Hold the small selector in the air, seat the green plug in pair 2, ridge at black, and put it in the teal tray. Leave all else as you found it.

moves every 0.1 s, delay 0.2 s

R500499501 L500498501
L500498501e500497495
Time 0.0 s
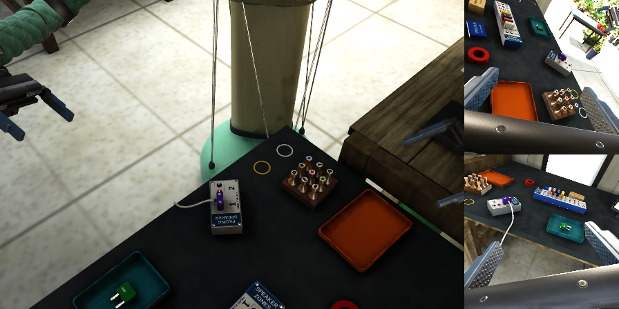C550 R407643388578531446460458418110e360666538 L578643362409537480469473591110e696631480

Le504487494
Le505481492
Le505480492
Le505481492
Le504482492
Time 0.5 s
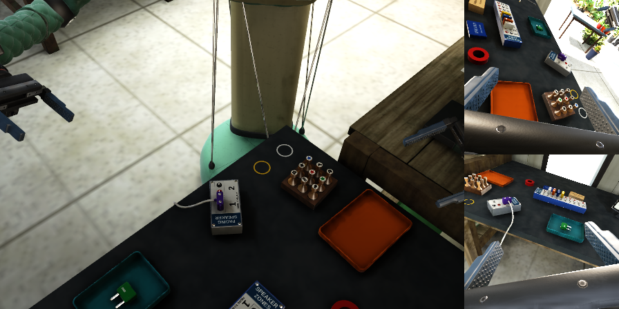C550 R407643388578531446460458418110e360666538 L578643362409537480469473591110e698625479

Le503484492
Le502484492
Le501486492
Le501487492
Le501487492
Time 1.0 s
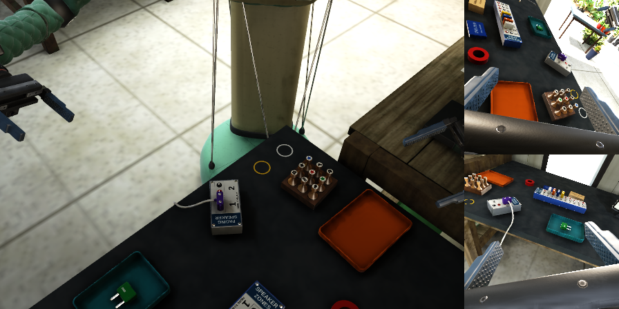C550 R407643388578531446460458418110e360666538 L578643362409536480469473591110e702614476

L500499501e500490493
Le500489493
Le500489493
Le499490492
Le499490492
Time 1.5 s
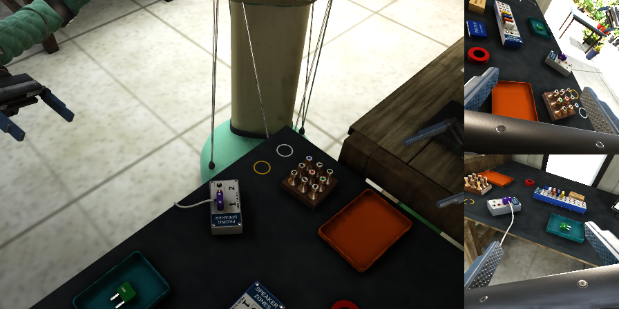C550 R407643388578531446460458418110e360666538 L578644362409536480469473591110e703605474

Le499489492
hold
Le499493494
L500499502e499490493
Le498491492
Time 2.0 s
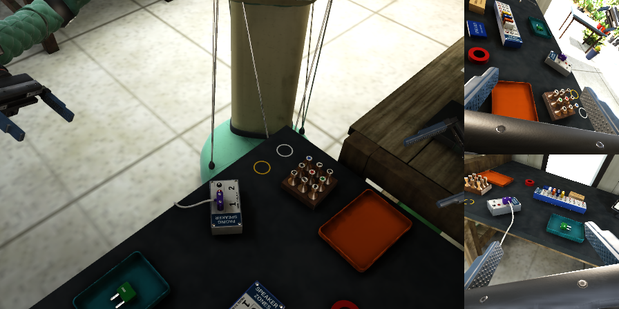C550 R407643388578531446460458418110e360666538 L578644362409536480469473591110e704598472

Le498491492
hold
hold
hold
hold
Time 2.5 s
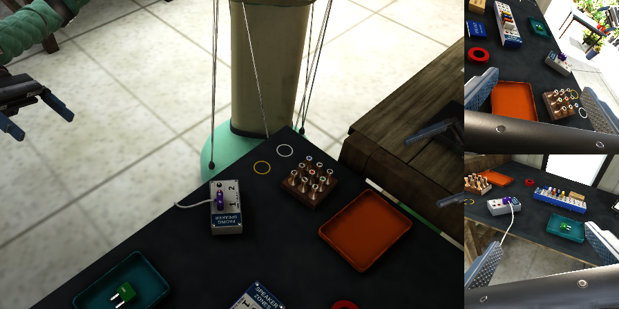C550 R407643388578531446460458418110e360666538 L578643362409536480469473591110e704593470

R502500499500499502460 L497497502501498499476
R505501496501498504460 L494495503502497497500
R509503492502497508460 L489492504505494495500
R512506488503496512460 L483490506507492494500
R513507486504495514476 L481488507508490493500
R514507485504495515500 L480486508508489492500
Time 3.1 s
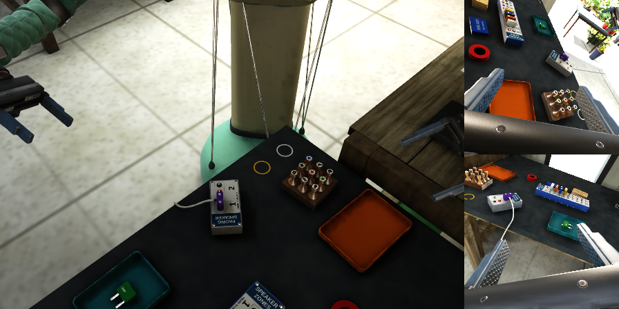C550 R409644386577537449465457416080e357663534 L576642363412541477463470588087e704591470

R515507485504495515500 L480486508508489492500e493480482
R515507485504494515500 L479486508509489492500
R514507485504494515500 L479486508509489492500
R515507484504494516500 L479487509510488492500
R517507483504494517500 L478485510510487491500
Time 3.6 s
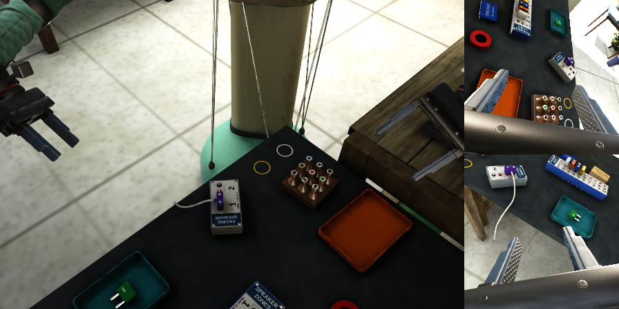C550 R417649377569561460486457411056e352654516 L564636367424557468442464574086e702581463

R517507482505494517500 L478485510510487491500
R516508482504494517500 L477486510510487491500
R516508482504493518500 L476489511509487491500
R515508482503493518500e519495454 L474494511506487492500e472489461
R516509482501494517500 L470503512503488493500e468493459
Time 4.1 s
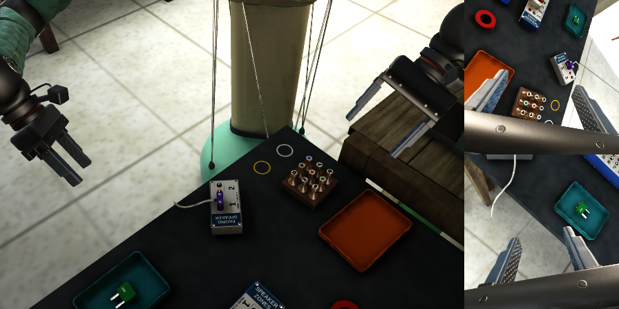C550 R426654367550582473509464407056e355648494 L553629371443574465422464551086e695575450

R515511482500494517500 L467514512499489494500e465503458
R514512482499493517500e513500476 L464524512495490494500e461511456
R515513482497493517500e511498482 L463529511492490494500e455517454
R515513481497493518500e521494468 L461530512491490495500e449522453
R514513481498494518500 L462531512491490495500e446525456
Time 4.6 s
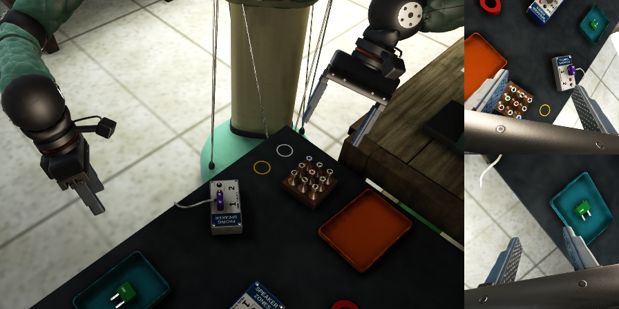C550 R434661356524595480532472409056e363646474 L536634376462581456409474531086e679573430

R515512481497493517500 L462531513491490495500e440529458
R515512481497493517500 L462531513491490495500e436530461
R514512482497493517500 L463530512491490495500e434531466
R515512481497493517500 L462531513491490494500e429532469
R515511481497493517500 L462530513491490494500e427533475
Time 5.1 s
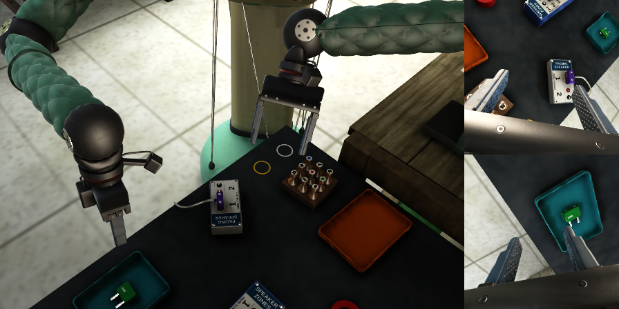C550 R442669345495597476551482416056e373642459 L515652382480575437402487516086e649586407

R515511482497493516500e523492473 L464529512491490495500e428525479
R514508483497494515500e518484473 L468526511492491496500e429506481
R511506487498496511500e513481477 L475519509494493496500e438490485
R508503492498497508500e510484482 L483512507496495497500e452483489
R505501497499498505500e507491489 L492507505e472486494
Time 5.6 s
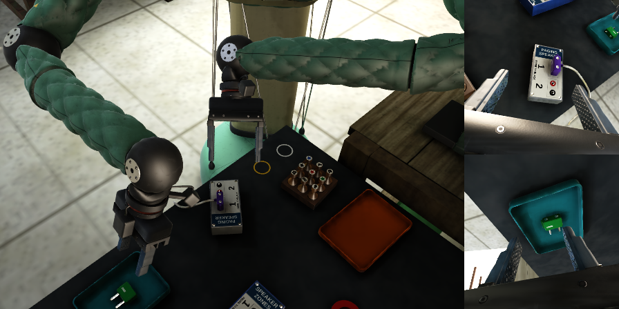C550 R450676334469590469565496424056e383637446 L495669388500565424400497498086e610599393

R503499499 L498502503499499500500e490495498
Le499501500
hold
R501499501
hold
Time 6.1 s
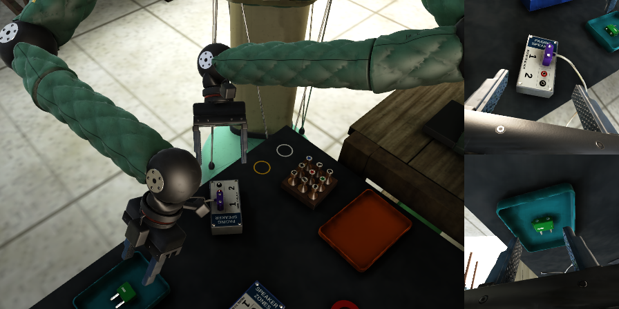C550 R452678332463587467567500426056e385632441 L490673390505561421400500493086e595593390

hold
R501497502 L501497501
L502497501
hold
hold
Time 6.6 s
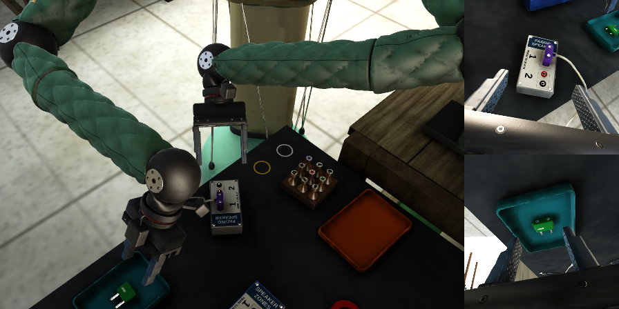C550 R452678332463587467568500426056e384632441 L490672389505561421400500493086e595593390

hold
R500502500 L501503499500500500491e497495499
R499506498 L501509497e493491498
R496512496 L502516493e492494499
R494517494 L503523490e495502500
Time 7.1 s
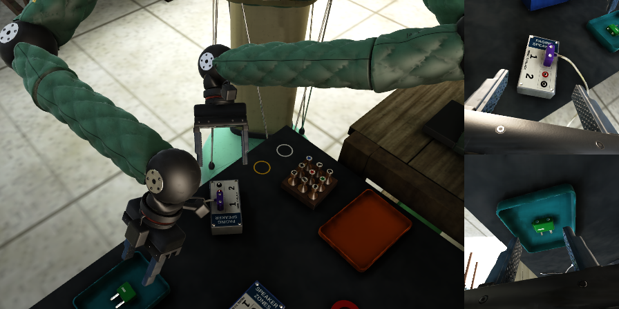C550 R452679332463587467567500426056e384632441 L490674389505561421400500493086e595592389

R494518494 L503523489500499500500e498510501
R496515495 L503521491e499515502
R497511496 L502517493e500510501
R498507497 L502512495e500507501
R499503499 L501506496e501506501
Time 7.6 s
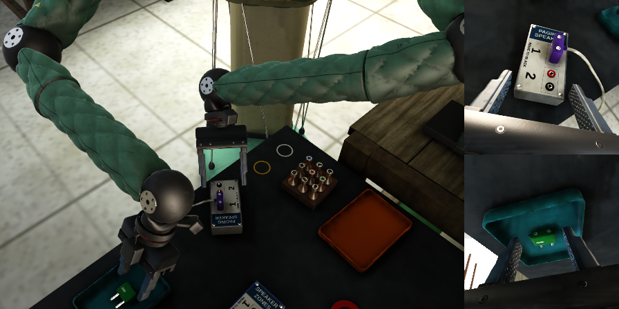C550 R448688328463587467567500426056e386635442 L491686383506561421400500492077e592593389

R499501500 L501503498
L501501500
hold
hold
R501498501500500500460 L501499501500500500460
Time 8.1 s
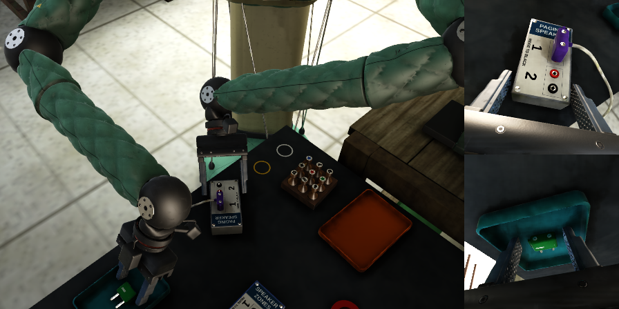C550 R448690327463587467567500426056e386635442 L491689381506561421400500492077e592595390

R501498501500500500460 L501498501500500500460
R501498501500500500460 L501498501500500500460
R501498501500500500460 L501498501500500500460
R501498501500500500490 L501499501500500500490
R501498500499500500490 L500499501500500500490
R501498500499500500490 L500499501500500500490
R501499501500500500500
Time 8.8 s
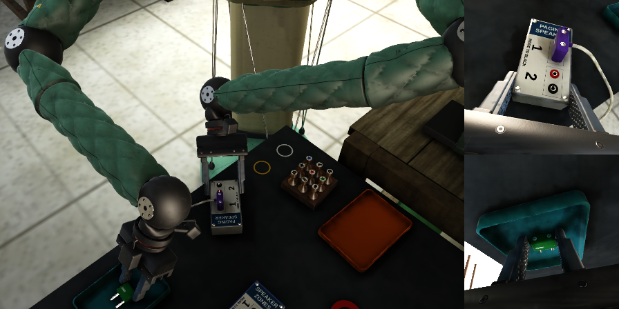C550 R448690327463587467567500426035e386635442 L491689381506561421400500492065e592595390

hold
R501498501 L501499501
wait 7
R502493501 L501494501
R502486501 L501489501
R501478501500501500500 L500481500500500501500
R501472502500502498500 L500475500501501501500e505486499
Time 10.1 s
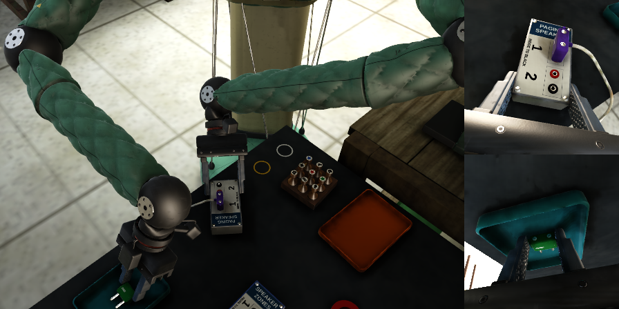C550 R448690327463587466567500426035e386635442 L491689381506561421400500492065e592595389

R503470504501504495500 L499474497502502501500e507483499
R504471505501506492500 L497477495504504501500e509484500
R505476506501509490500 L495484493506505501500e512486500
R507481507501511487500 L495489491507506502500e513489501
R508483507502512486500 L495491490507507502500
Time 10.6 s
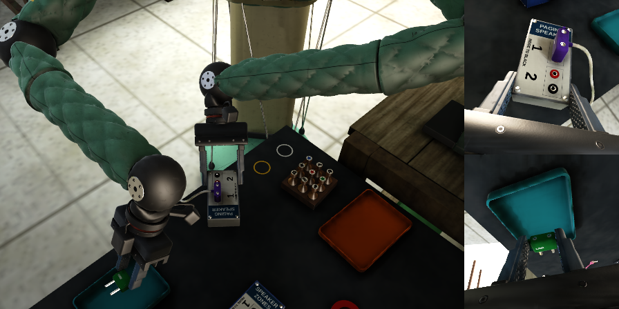C550 R449676328468589469563496422035e384631441 L490678380503565424400499496065e596587389

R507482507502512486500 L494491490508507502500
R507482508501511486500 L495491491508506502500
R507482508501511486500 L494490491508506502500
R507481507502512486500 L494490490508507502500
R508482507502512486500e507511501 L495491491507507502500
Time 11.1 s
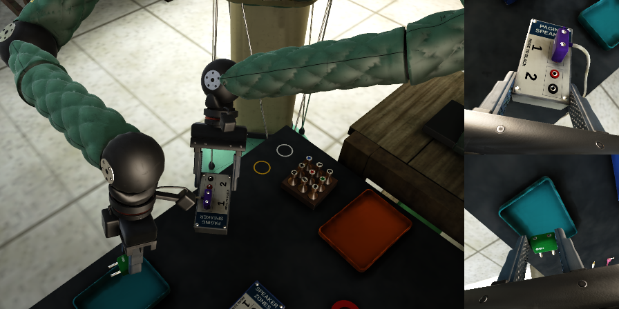C550 R452668331484596476544485412035e383634444 L487674375493575434400496507065e604580390

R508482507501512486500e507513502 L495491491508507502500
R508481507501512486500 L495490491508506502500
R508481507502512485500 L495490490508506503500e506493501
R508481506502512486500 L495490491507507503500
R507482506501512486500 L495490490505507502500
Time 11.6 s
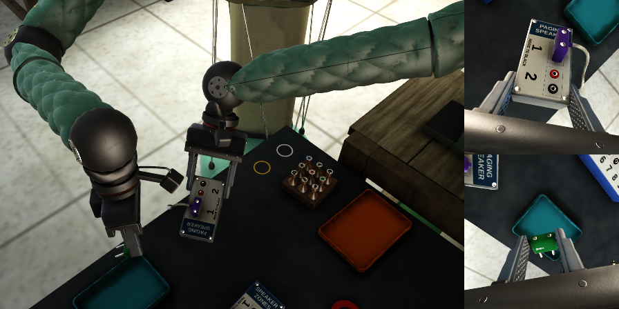C550 R456657335508598480515479403035e383639447 L483670369482585450402491519065e610576391

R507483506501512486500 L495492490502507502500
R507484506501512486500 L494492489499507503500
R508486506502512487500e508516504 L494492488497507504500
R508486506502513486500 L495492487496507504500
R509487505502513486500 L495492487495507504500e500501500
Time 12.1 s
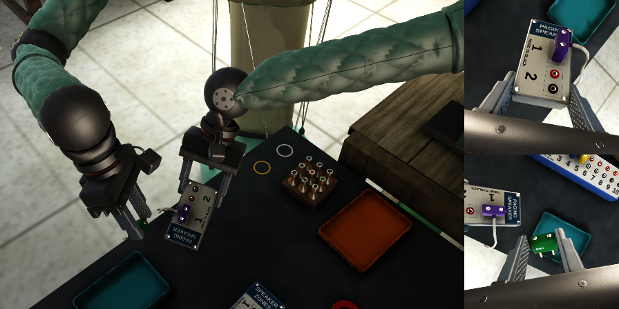C550 R459649338527594479490481402035e383644451 L480666363473588460406485530065e612572391

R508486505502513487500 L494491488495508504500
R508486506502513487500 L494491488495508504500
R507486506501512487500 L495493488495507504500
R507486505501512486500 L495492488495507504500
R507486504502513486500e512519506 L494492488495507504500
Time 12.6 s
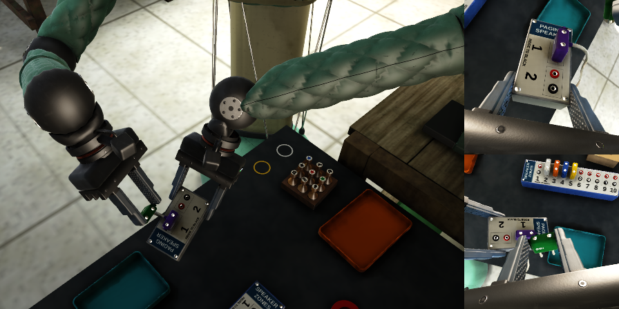C550 R463642341546584473460493409035e385652456 L475663355460582459413481546065e615572392

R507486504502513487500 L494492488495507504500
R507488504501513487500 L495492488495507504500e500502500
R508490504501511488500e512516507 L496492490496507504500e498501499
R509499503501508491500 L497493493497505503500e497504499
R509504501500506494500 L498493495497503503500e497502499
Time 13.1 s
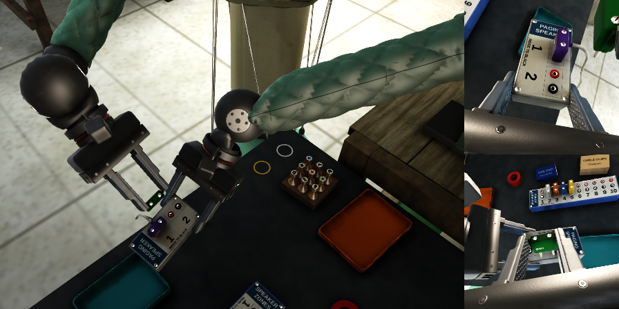C550 R466635342559572462439508421035e389662461 L472660348449575458422480559065e616573392

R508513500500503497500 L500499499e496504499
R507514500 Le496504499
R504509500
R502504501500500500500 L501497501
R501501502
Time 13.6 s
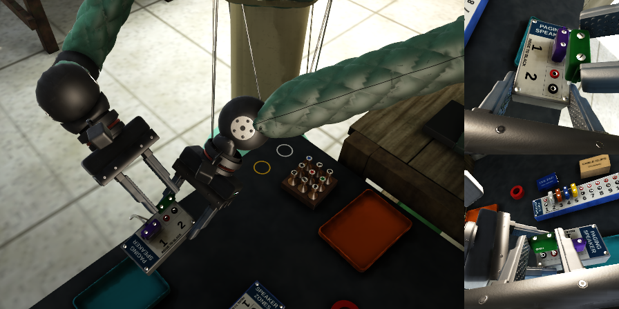C550 R470639343562566457433516428035e393668465 L470658345445572458426480564065e617573392

hold
hold
L501498501
hold
R501498501497501497500
R501498501494502493500
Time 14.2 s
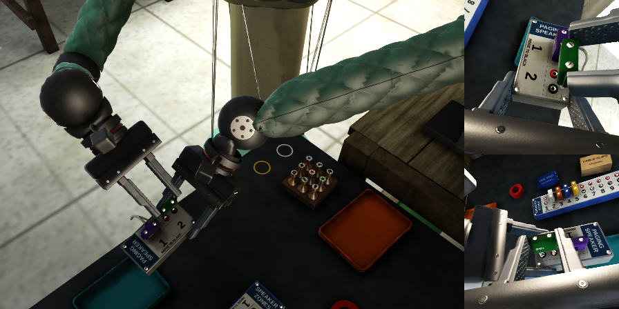C550 R470641343562566457433516428035e393669466 L470658345445572458426480564065e617573392

R501499501492502490500
R500498501491502490500
R500500502494502493500
R501501502497501497500
R501500501
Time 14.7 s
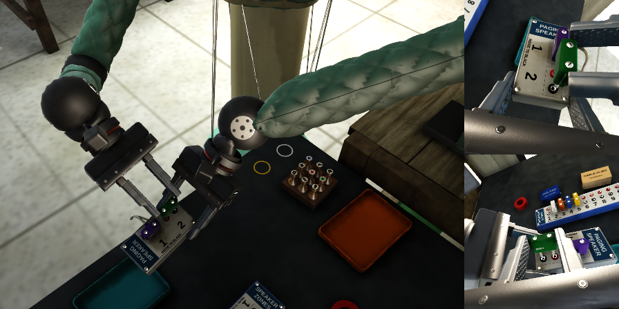C550 R470641343568552449433517428035e396676473 L470658345445572458426480564065e617573393

hold
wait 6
R501499501
hold
R501500502
R500501502 L501497502
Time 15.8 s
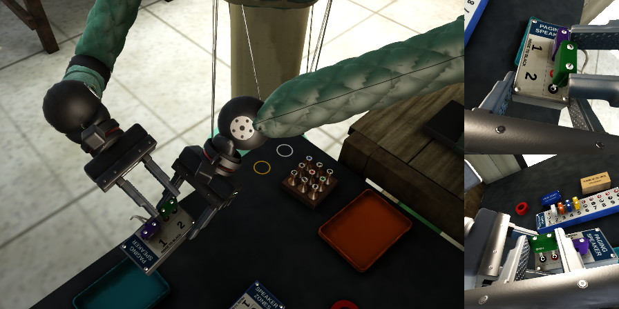C550 R469642343569549447433517428035e396678475 L470658345445572458426480564065e617573392

R500502502
R501503503
R501504503
R501504502
R501502502500500500500
